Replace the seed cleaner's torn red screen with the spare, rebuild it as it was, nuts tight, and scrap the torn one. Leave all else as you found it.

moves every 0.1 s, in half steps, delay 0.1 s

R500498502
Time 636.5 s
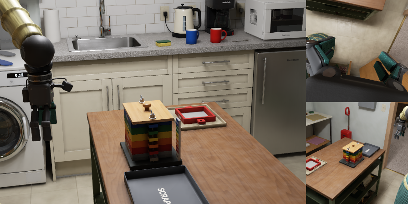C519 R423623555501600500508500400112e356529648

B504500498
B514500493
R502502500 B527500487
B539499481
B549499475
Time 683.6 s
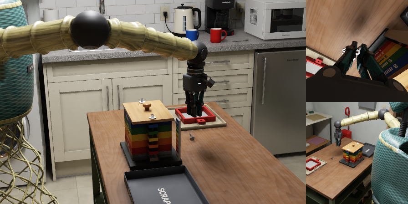C519 R540659677499600500414499449012e455567603

R513624511
R504604506500502498500
R500576500
R498546500
R498524498500500498524
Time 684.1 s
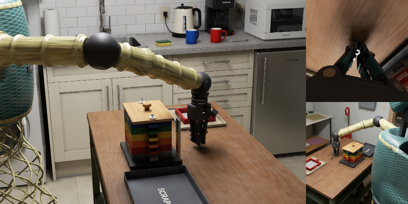C519 R543686679499600500413499451012e459581609

hold
R500504498500500500500
hold
hold
hold
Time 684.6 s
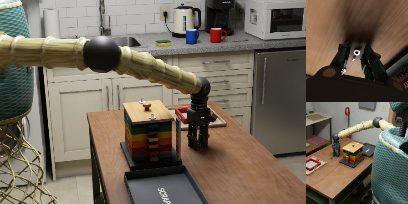C519 R543688679500600500413500450036e459582609

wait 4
R500486500
R500466498
R498432500
R496406500500498500500
R490388499500494500500
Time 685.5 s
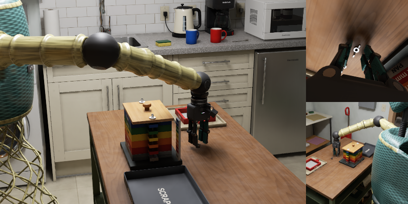C519 R543678679500600500413500450036e457574606

R486382495500492500503
R475380489500486502500
R461384486500478502500
R443394481500468502500
R427408476500460502505
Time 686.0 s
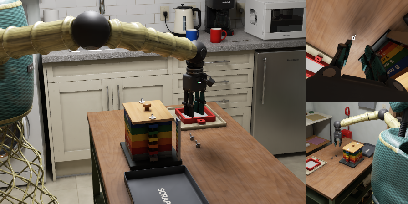C519 R535646676501600500421501438039e449556595

R410430467500450502500
R396452462500442502504
R388470460500436502500
R388480460500436502500
R400484465500444502500
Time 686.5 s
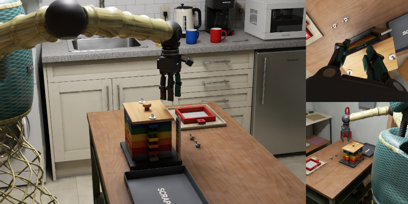C519 R509632667501600500462501408048e432549574

R416490473500454502500
R445504481500470504500e472512463
R469520490500484504503e489518481
R488538497498492502500e502520494
R496544500
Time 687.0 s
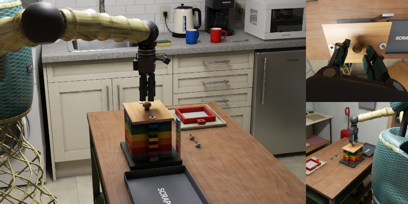C519 R493633661500600500491500400051e425551565

R498532502
R500518502
hold
R500502500
hold
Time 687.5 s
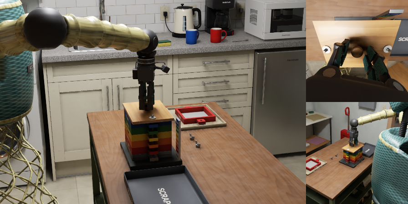C519 R493639661500600500492500400051e426553565

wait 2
R500500502500500500460
R500500502500500500460
R500500500500500500460
R500500500500500500468
hold
